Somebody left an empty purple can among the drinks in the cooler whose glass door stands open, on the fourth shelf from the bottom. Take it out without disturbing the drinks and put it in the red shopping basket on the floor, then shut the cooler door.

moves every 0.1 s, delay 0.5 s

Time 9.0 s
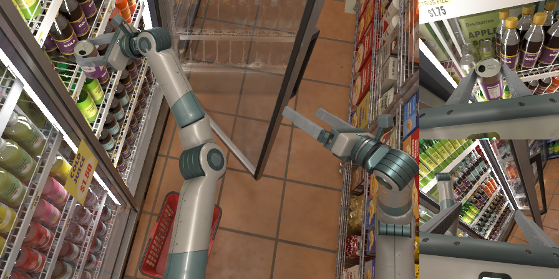C566 R561726375442538572575560529128e630778313 L415751432417550524528500596064e506755344

L527557466498504496500e513562469
L527557467498504496500e502567467
L527557468498504496500e495569464
L527557468498504496500e489567462
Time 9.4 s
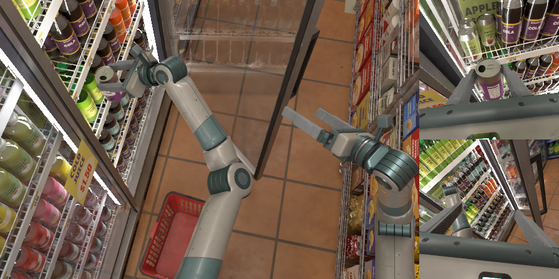C566 R561726374442538572575560529128e630778313 L427773420421555529534500594064e522771335

L527557468498504496500e484566459
L527557468498505496500e479563457
L527557468498505496500e475559455
L527556469498505496500e470554455
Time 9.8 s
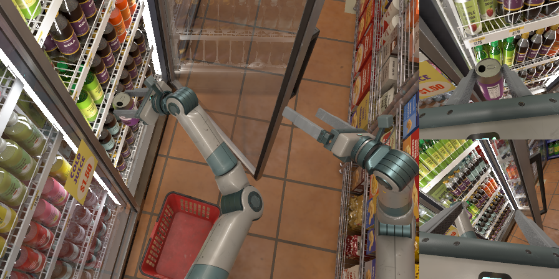C566 R561726374442538572575560529128e630778313 L435790410425558531538500592064e526793324

L526552471498504496500e468547457
L520543475498503497500e477535465
L515532481499502497500e489521475
L508518489499501498500
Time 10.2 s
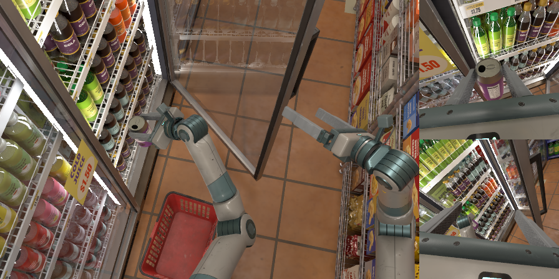C566 R561726374442538572575560529128e630778313 L446812398430562535544500590064e520816308

L504507495
hold
hold
hold
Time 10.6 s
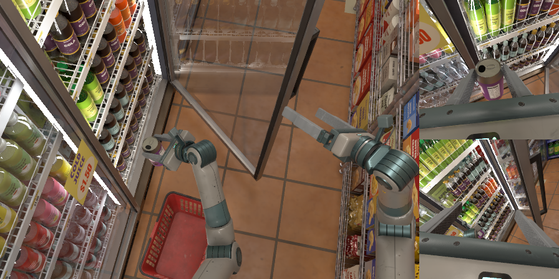C566 R561726374442538572575560529128e630778313 L454828389434566536548500588064e513830294

hold
hold
L499500500
L498500501
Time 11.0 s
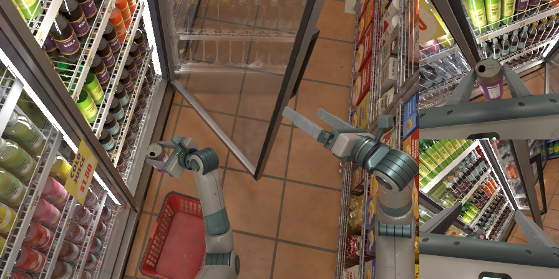C566 R561726375442538572575560529128e630778313 L455830388435566536548500587064e513831293

L497500501
hold
L499499500
hold
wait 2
